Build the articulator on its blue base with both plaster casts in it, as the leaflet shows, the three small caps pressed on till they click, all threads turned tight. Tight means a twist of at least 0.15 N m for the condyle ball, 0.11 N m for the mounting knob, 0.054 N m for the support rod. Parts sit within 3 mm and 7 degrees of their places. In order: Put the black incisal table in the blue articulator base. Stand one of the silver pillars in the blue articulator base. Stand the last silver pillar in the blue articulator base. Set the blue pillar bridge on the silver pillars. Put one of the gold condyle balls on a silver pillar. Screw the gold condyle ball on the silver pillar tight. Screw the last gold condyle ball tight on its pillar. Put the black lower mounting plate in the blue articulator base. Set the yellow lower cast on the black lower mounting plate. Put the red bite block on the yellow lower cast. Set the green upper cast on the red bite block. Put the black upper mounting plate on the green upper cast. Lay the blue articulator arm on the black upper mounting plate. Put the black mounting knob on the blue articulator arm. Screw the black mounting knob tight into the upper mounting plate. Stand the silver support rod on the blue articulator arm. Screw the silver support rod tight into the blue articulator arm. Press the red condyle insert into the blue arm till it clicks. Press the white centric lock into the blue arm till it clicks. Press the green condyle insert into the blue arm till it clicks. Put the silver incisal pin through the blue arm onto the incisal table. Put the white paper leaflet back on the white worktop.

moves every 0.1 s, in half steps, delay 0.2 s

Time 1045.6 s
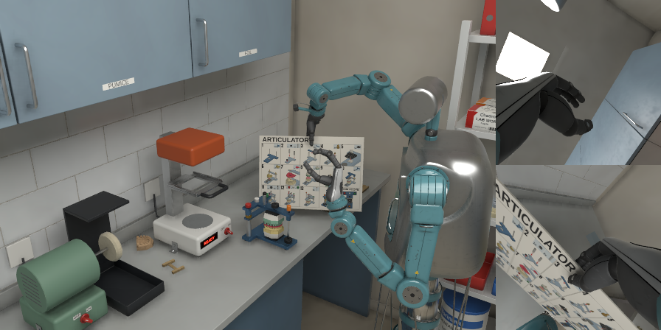C522 R555666717500597476503524597000t517540624i525553625m509551624e616613740 L545637599420447530447584506036t515479624i524428626m506428625e619726562

B542458535
B539461532
B534465529
B530470525
B525475521
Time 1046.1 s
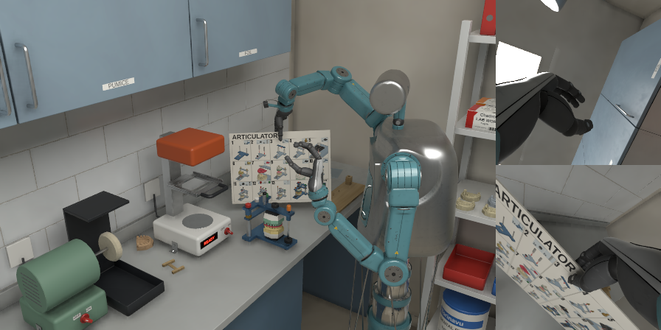C522 R526666732503597476490524597000t517540624i525553625m509551624e585613762 L532637614417448519446584499036t515479624i524428626m506428625e611726586

B519480516
B513486511
B507492506
hold
hold
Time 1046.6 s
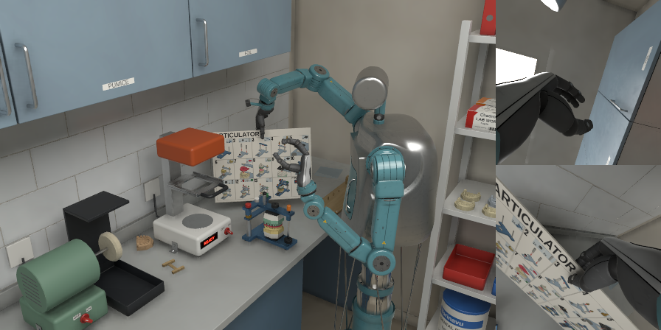C522 R511666738504597476483524596000t517540624i525553625m509551625e570613771 L525637620416447513447584496036t515479624i524428626m506428625e606726596

hold
hold
hold
R498500501500498500500
R497500503500494500500
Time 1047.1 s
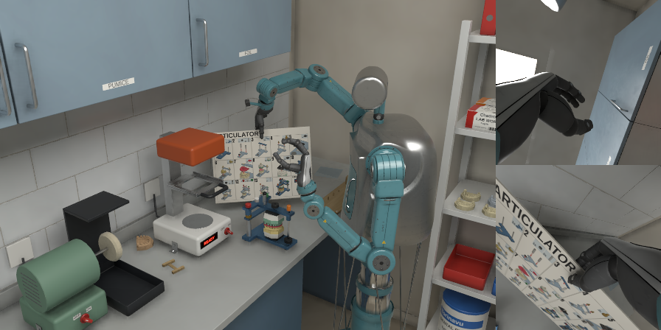C522 R512666738504597476483524596000t517540624i525553625m509551624e571613770 L525637620416447513446584496036t515479624i524428626m506428625e607726596

R494502505500490500500
R492504509498484501500
R490508510498478501500
R489508512498474501500
R487510513500472503500
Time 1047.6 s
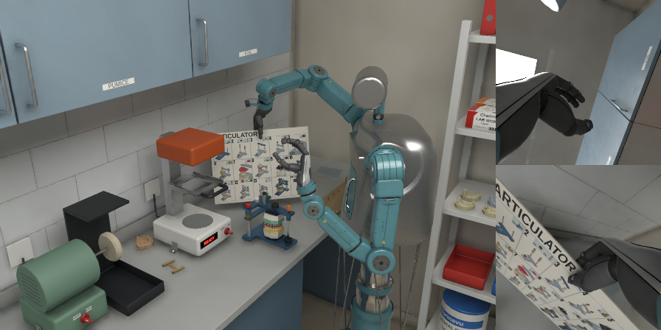C522 R510667739506597476474524593000t517540624i525553625m509551624e571614773 L525637620416447513446584496036t515479624i524428626m506428625e606726596

R486510514500470503500
R483510517498470501500
R480510519498470501500
R477510522501470502500
R474510522500468503500
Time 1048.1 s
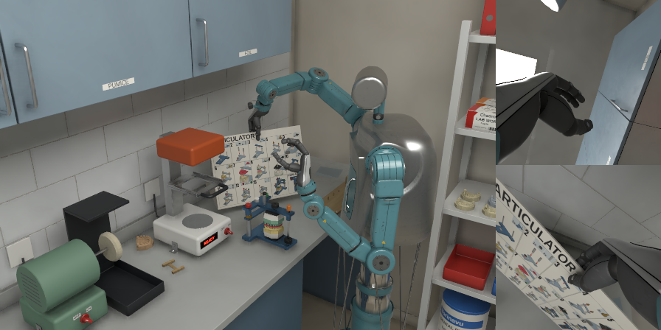C522 R506670743511597478449525583000t517540624i525553625m509551625e573619777 L525637620416447513446584496036t515479624i524428626m506428625e606726596

R469512525498468501500e502512509
R466510531498470501500
R461508532500472503500
R461510532500472503500
R468508527500476503500
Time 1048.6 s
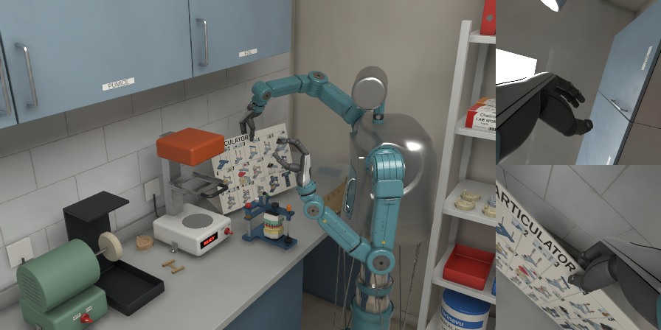C522 R498674750516597482427524564000t517540624i525553625m509551624e572623779 L525637620416447513447584496036t515479624i524428626m506428625e606726596

R474506522498482501500
R481502515500488500500
R489504509500492500500
R495510504
R498520501
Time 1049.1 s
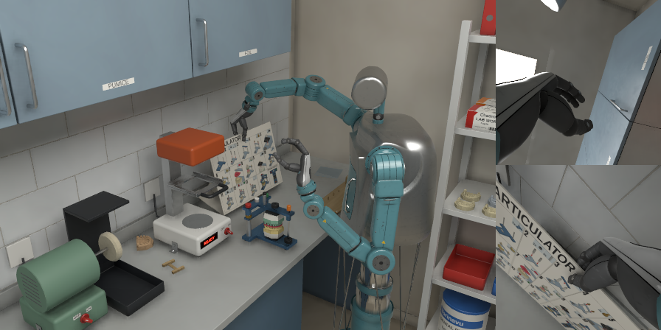C522 R490676756519597485417524550000t517540624i525553625m509551624e570626779 L525637620416447513447584496036t515479624i524428626m506428625e606726596

R500520500
R500514500
R494510505
R486510511
R477512519
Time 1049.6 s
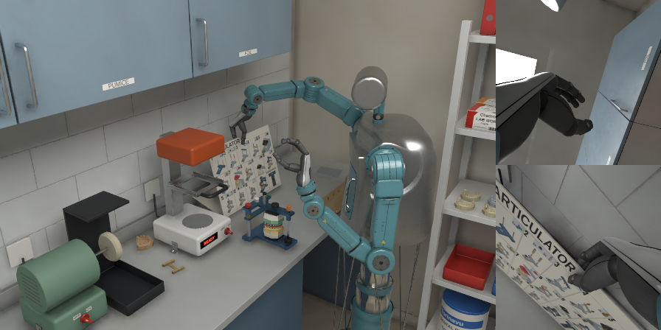C522 R490680757519597485416524550000t517540624i525553625m509551624e570628780 L525637620416447513446584496036t515479624i524428626m506428625e606726596

R469514525
R466516528
R468518527
R474518522501500502500e482506484
R480516517
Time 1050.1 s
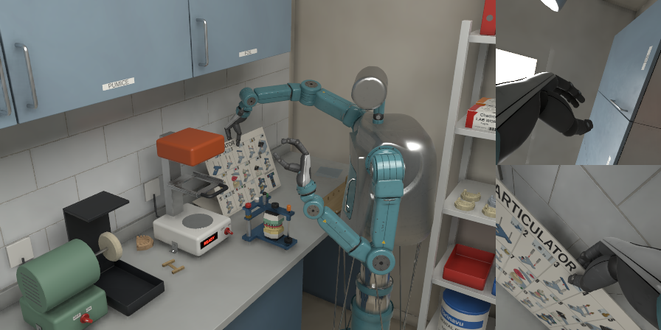C522 R482684763519597484417524550000t517540624i525553625m509551625e564632776 L525637620416447513447584496036t515479624i524428626m506428625e606726596

R487512513
R492508506
R497506503
hold
hold
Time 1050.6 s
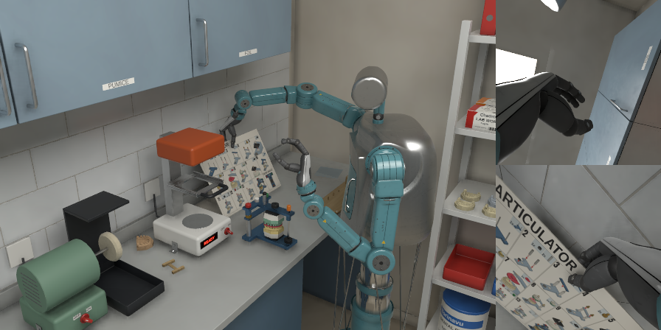C522 R478687766518597485416524550000t517540624i525554626m509552625e562633774 L525637620416447513447584496036t515479624i524428626m506428625e606726596

Rt500518492i498493497m496488493
Rt500506498i499498499m498496498
Rt500499500i500501500m501500500
Rt500498500i500501500m504501500
Rt500498500i500501500m502501500
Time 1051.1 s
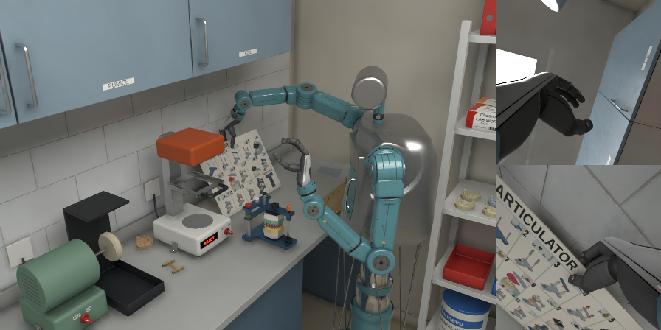C522 R478687766518597485416523550000t517540624i525555626m507553625e562633774 L525637620416447513446584496036t515479624i524428626m506428625e606726596

Rt500498500i500502500m501502499
Rt500494500i500506500m501507499
Rt499489500i499511499m500514499
Rt499486500i499512499m499515500
Rt499491501m498510501
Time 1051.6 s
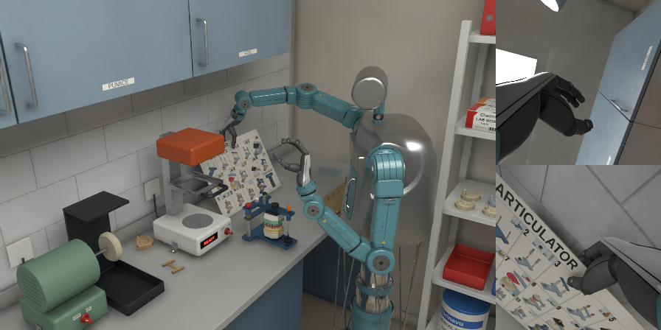C522 R478688766518597485416523550014t516533624i525562626m509561624e562633774 L525637620416447513446584496036t515479624i524428626m506428625e606726596

Rm498504501
hold
R498496501
R494484505
R488470510m500499500
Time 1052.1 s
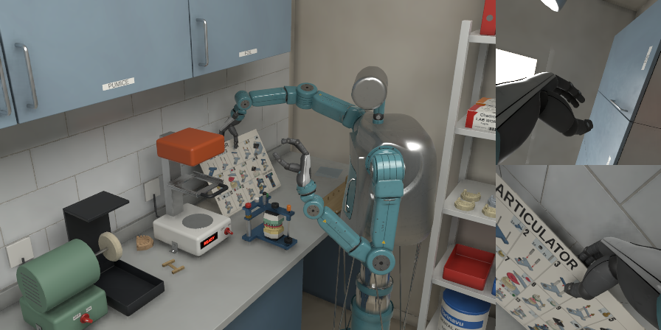C522 R478687766518597485416523550032t515524625i524570625m507571625e562633774 L525637620416447513446584496036t515479624i524428626m506428625e606726596

R486462511
R486460509
R497456503
R511454491
R531466477
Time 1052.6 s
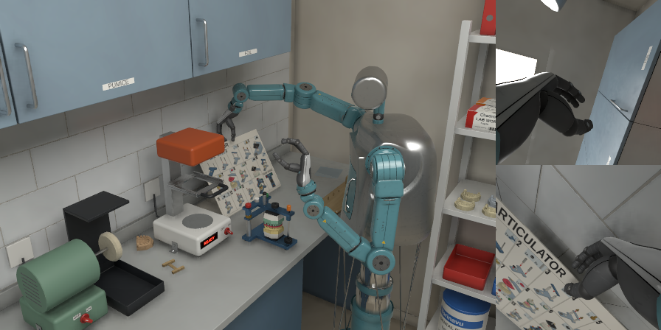C522 R475677768518597485416524550031t515524625i524570625m507570625e560631769 L525637620416447513446584496036t515479624i524428626m506428625e606726596

R548482463
R563494454e549476540
R570498447
R572500443
R571500444
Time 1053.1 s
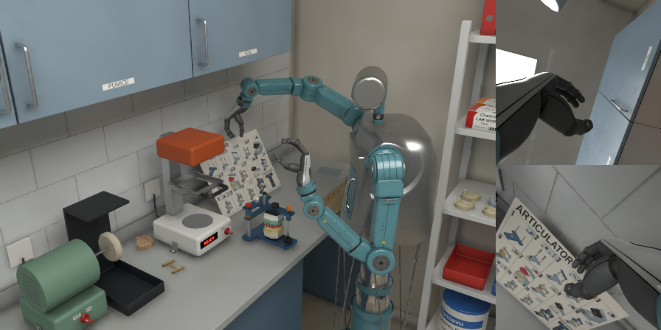C522 R489672758518597485416523550031t515524625i524570625m507570625e570625778 L525637620416447513446584496036t515479624i524428626m506428625e606726596

R558500455
R541500468
R522500482
hold
hold
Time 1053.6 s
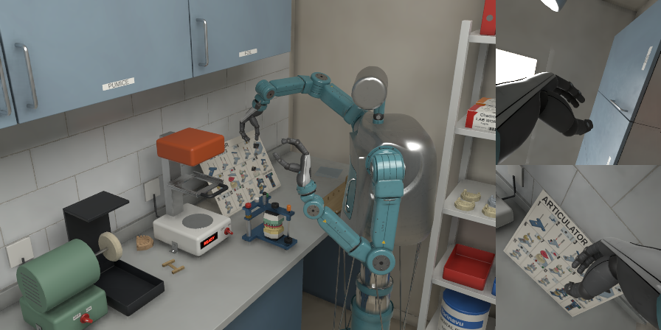C522 R502672748518597485416523550031t515524625i524570625m507570625e576624783 L525637620416447513446584496036t515479624i524428626m506428625e606726596

hold
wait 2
R502502499
hold
R500500500
hold
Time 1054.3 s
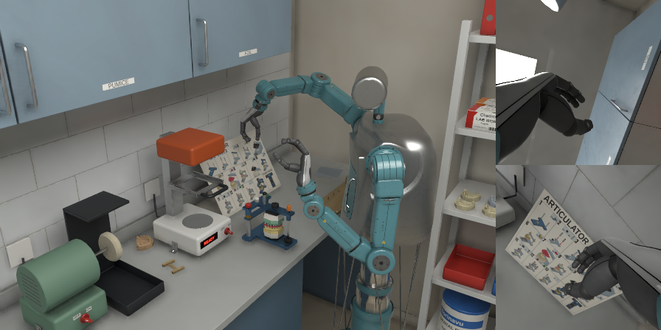C522 R502673748518597485416523550031t515524625i524570625m507570625e576624783 L525637620416447513446584496036t515479624i524428626m506428625e606726596

hold
hold
hold
hold
hold
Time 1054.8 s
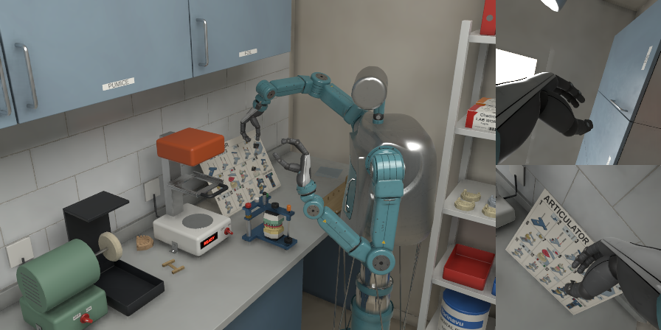C522 R502673748518597485416523550031t515524625i524570625m507570625e576624783 L525637620416447513446584496036t515479624i524428626m506428625e606726596

hold
hold
hold
hold
hold
